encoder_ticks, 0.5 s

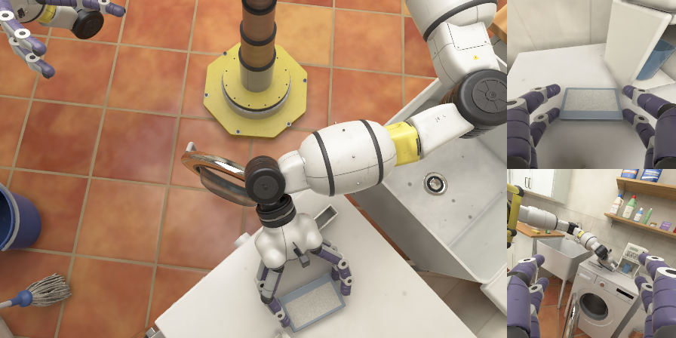R joints 25 24 22 129 -71 89 -129, 521 -275 1170, 23 97 -7, 93 -20 32, 202, tips 29 -117 235, 29 116 235, -29 116 235, -29 -116 235. L joints 87 29 -95 92 -148 96 12, 947 351 894, 65 52 -56, 63 -78 0, 137, tips 29 81 235, 29 -81 235, -29 -87 234, -29 86 234. Torso joints 548. Camera 898 186 1817, -24 -5 -97, -24 97 1
2335,2326,2299,3515,1236,3065,580,202,29,-117,235,29,116,235,-29,116,235,-29,-116,235,3039,2383,964,3091,369,3137,2185,137,29,81,235,29,-81,235,-29,-87,234,-29,86,234,548

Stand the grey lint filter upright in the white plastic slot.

2336,2326,2298,3515,1235,3065,581,202,29,-117,235,29,116,235,-29,116,235,-29,-116,235,3037,2382,962,3090,367,3135,2187,80,29,64,236,29,-43,232,-29,-46,233,-29,45,233,548
